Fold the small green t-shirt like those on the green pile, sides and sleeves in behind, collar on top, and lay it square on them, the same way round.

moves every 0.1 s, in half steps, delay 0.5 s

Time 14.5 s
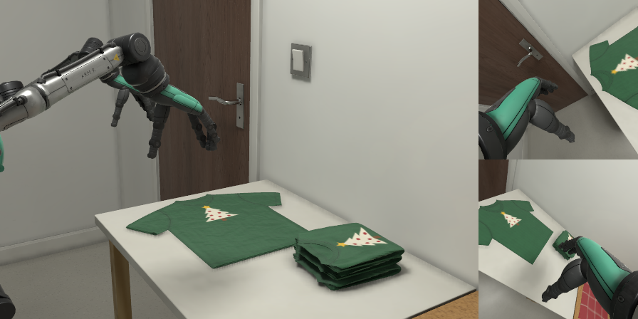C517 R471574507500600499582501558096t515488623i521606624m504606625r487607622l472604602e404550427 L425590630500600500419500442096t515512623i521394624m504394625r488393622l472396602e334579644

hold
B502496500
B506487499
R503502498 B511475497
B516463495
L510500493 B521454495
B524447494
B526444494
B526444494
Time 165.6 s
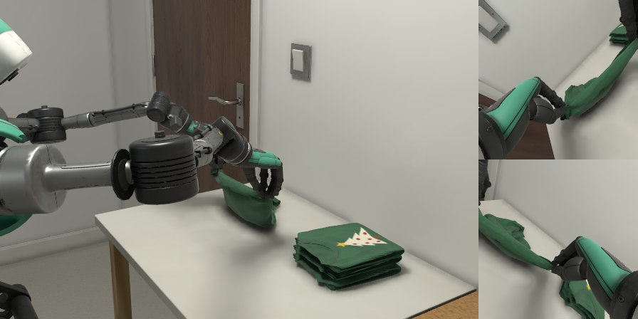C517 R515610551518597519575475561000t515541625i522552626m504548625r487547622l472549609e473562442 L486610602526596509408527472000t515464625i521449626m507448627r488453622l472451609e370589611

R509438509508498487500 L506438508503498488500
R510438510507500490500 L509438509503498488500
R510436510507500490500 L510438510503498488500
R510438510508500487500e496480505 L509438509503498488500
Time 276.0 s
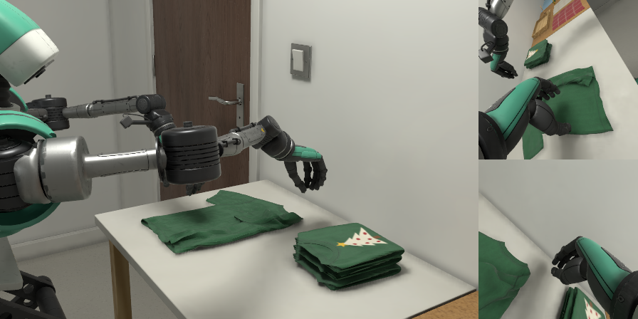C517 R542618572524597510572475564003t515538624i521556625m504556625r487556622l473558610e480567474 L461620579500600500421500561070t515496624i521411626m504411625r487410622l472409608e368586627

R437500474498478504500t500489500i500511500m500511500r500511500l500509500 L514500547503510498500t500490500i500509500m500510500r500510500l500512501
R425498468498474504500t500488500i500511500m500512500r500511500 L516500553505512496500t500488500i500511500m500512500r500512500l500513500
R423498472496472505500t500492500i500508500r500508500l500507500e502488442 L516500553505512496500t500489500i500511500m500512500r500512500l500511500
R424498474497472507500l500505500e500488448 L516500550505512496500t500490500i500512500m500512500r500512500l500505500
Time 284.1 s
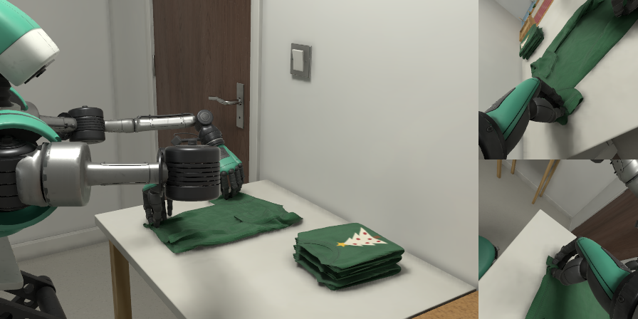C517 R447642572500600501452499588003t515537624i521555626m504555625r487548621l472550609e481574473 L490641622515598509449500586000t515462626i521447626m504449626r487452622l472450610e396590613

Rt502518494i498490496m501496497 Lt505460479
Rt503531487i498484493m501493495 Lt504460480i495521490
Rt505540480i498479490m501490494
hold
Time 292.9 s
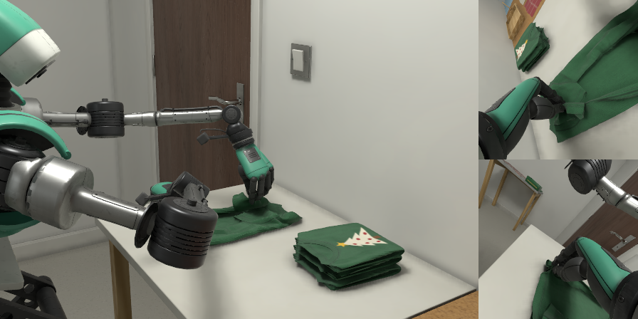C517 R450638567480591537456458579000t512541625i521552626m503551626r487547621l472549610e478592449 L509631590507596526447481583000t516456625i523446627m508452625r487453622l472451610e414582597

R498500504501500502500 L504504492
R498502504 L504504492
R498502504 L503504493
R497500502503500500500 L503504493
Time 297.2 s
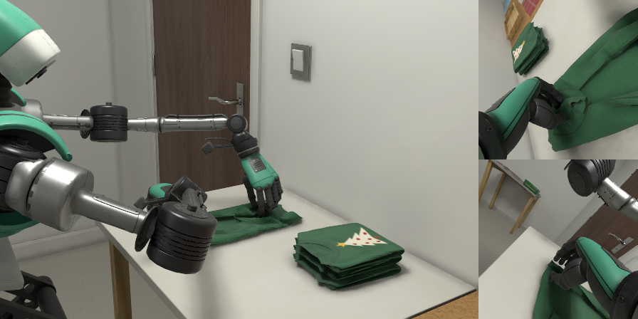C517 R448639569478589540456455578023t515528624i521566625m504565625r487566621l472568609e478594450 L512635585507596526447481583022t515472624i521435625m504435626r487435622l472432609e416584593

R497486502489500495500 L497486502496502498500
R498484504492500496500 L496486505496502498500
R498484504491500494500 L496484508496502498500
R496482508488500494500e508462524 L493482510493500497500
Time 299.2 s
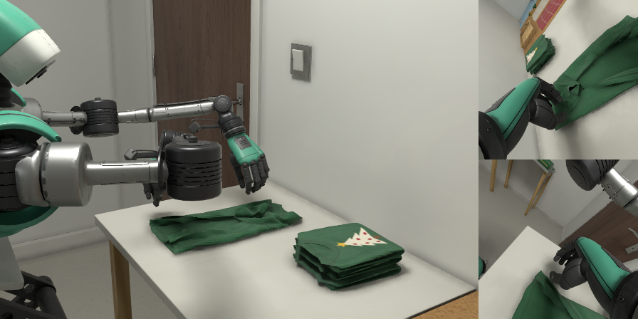C517 R446628577493599512452486586023t515528624i521566625m504565625r487566621l472568609e481572470 L504626596511599513449495586022t515472624i521435625m504435626r487435622l472432609e408583605

R512476476500516500500i500506500e502470469 L485516503500500503500t500495500l500505500
R511478475500516500500t500496500 L487514502500500503500t500495500i500505500m500505500l500505500
R513478473500516500500 L490516503t500498499i500502499m500502499
R514480472500516500500 L491516501498500501500t501488496i500507498m500504498r500501500
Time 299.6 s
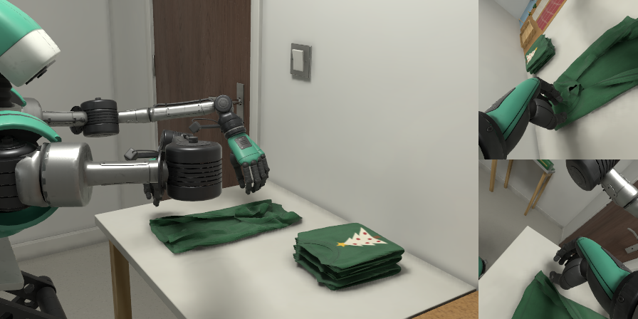C517 R447627575494599513454486588025t515527624i521567625m504567625r487568621l472570609e481572469 L503627597511599513449494586021t515471624i521435625m504436626r487436622l472433609e407583605

R516482471500516500500 L493514500498500501500t500498500i500501500m500501500
R517486468500518500500 L494514499500500503500t501491497i500505499m500503499
R519486464500518500500 L496514498500500503500t501485494i500508497m500505498
R522488462498518501500e494486455 L498516497t500502501i500499500m500499500
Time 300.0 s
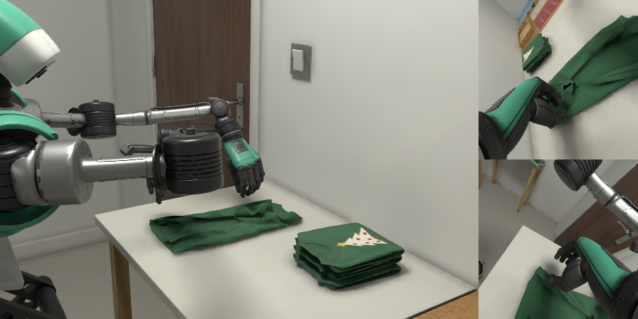C517 R449623571495599514464486592036t515522624i521572625m504572625r487573622l472575609e482566462 L501630597509599512449494586010t515466624i521440625m504441626r487440622l472438609e405586607

R527488458498518501500e492488451 L499516496498500501500t499509503i500496501
R529488454500520500500e488492447 L501514494
R531488451500520500500e485492442 L503510493498500501500i500498501
R534490448500520500500e483496439 L503508493
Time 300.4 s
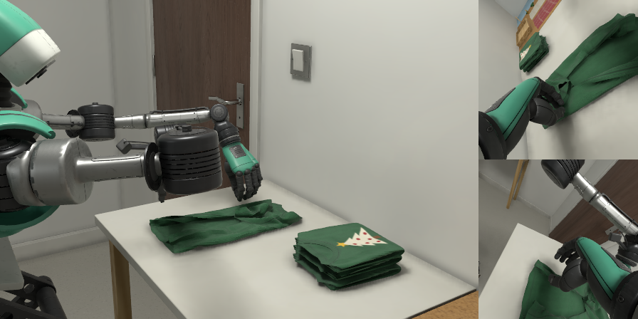C517 R453619564497599515476485596036t515521624i521572625m504572625r487573622l472575609e481563453 L500633597508599511449494586000t516456621i521446624m504445624r487441622l472439609e405587607

R537490449499520498500e481504437 L504504492
R537492449497522500500e480508438 L505502489
R538490450498522501500e477506445 L507498485
R537494449500520500500e474508447 L509500481
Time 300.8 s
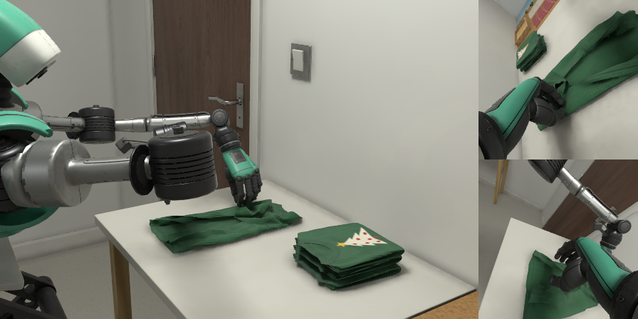C517 R459617554499599515491485598036t515521624i521572625m504572625r487573622l472575609e479561441 L500636596507599510449494586007t515464624i521442625m504442625r487441622l472439609e405588606

R536494451500520500500e474510450 L512500476
R536492454500520500500e473508453 L514496475502500499500
R534496458498518501500e477510465 L513500473502500499500
R531494465500518500500e478508466 L516498471
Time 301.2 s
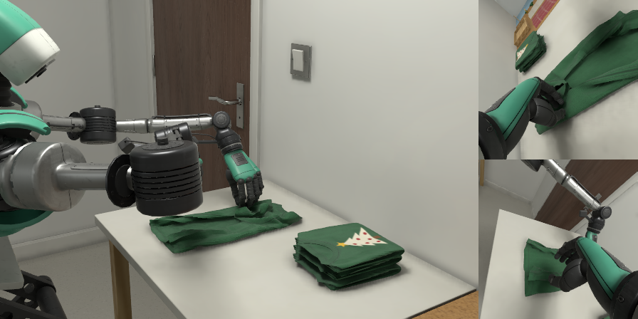C517 R467615543501599514507486599036t515521624i521572625m504572625r487573622l472575609e474562428 L501637594507599510449495586008t515465624i521441625m504442625r487441622l472439609e406589605

R532496469499518498500e481504474 L518500470
R534496473499518498500 L517500468500500497500
R537496473500518500500 L517498468
R538498475500518500500 L515502467
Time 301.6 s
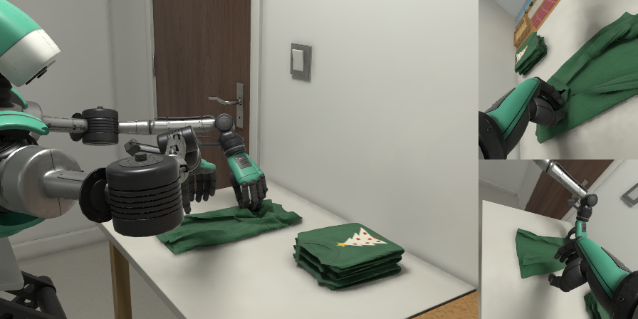C517 R476614532503599514522485596036t515521624i521572625m504572625r487573622l472575609e468565418 L504637588507599511449494586008t515465624i521441625m504442625r487441622l472439609e409588602

R544498478500520500500 L517500468502500499500t500498499i500501499r500504500l500505500
R546498482500520500500 L517500468t501493498i500504499m500501500r500505500
R546498482500518500500 L514500472500500497500t501490497i500505498m500502499
R544496483500518500500 L514498475500500497500t501488496i500506498m500503499
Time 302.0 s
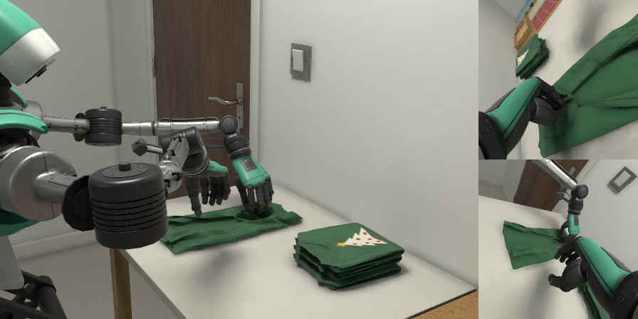C517 R483613527505599514534485593036t515521624i521572625m504572625r487573622l472575609e464566413 L508637582508599511449494586008t515465624i521441625m504442625r487441622l472439609e412588598

R544496486500518500500 L512500476
R542498487500516500500 L509500479502500499500t500496499m500501500l500501500
R539498489500514500500 L507500483t500498500i499502500r500501500
R536498491499514498500 L506498488500500497500t500500501i499501500
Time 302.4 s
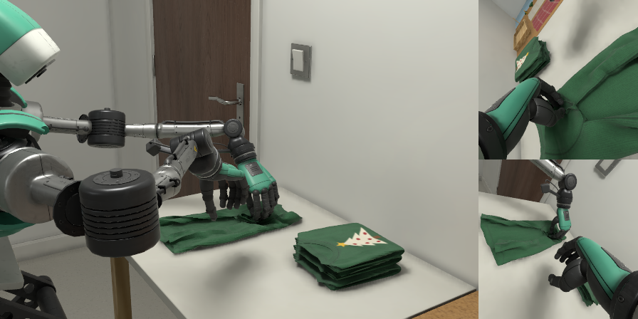C517 R494613522507599513548485586036t515521624i521572625m504572625r487573622l472575609e463567411 L512637575509599512449494586000t516458622i521445624m504444624r487446622l472444609e415588594

R531498492499512498500 L503490490502500496500t500502500i500501500l500501500
R524498495500510500500 L500484493t500502501i500501500r500502500l500502500
R516498495 L496476495500500497500t500503501i500500501m500499501
R510498497500504500500 L494474495t500507502i500496501m500497501r500494500l500495500
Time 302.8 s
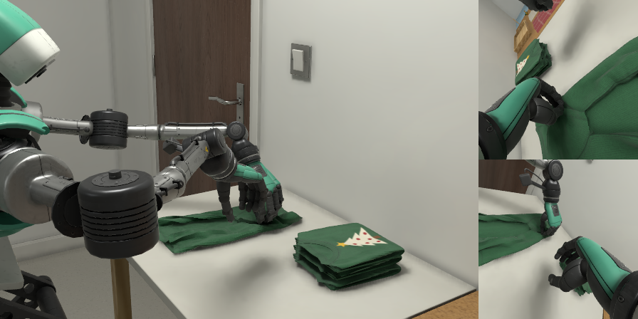C517 R501613519508599512557485581036t515521624i521572625m504572625r487573622l472575609e463567411 L514637571510599513449494586000t516456622i521445624m504445624r487446622l472445609e417587590

L490472500l501494500
L485474506l501494500e489488525
L473474514500500503500
L465474520496500505500
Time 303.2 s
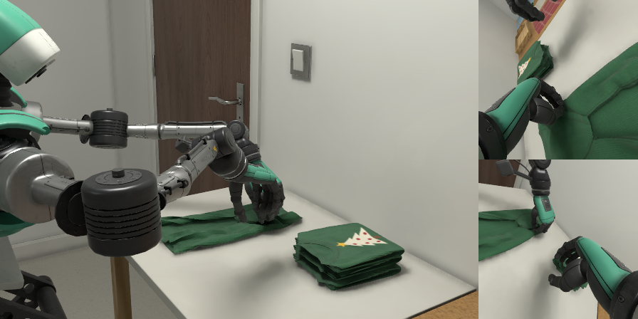C517 R507612518509599511563486577036t515521624i521572625m504572625r487573622l472575609e464567412 L514634569512598513449494586000t515459623i521445625m504445624r487448622l472446609e416587592

L460476527496500505500
L457480529497500507500
L458484528497500507500
L460490527496500505500
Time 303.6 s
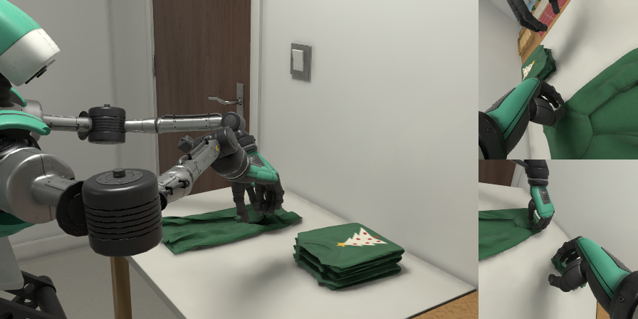C517 R508612518509599511563486576036t515521624i521572625m504572625r487573622l472575609e464567412 L510628571511598513449494586008t515465624i521441625m504442625r487442622l473440609e413585597

L460496524496500505500
R500500500 L462498523
L462498523498500504500
L462500523498500504500
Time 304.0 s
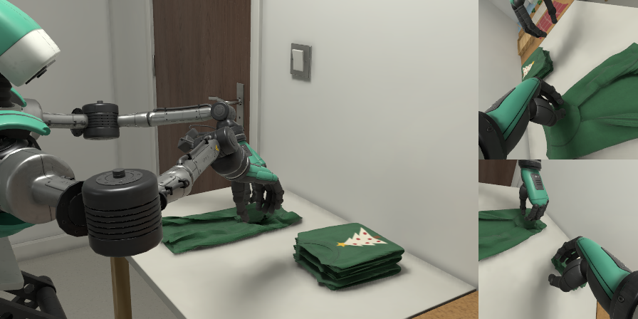C517 R508612518509599511563486576036t515521624i521572625m504572625r487573622l472575609e464567412 L502624576508599511449494586008t515465624i521441625m504442625r487441622l473440609e407585605

L462502523498500504500e469500525
L462504523498500504500e466500525
L462506523495500504500e465504523
Re500492500 L459508522
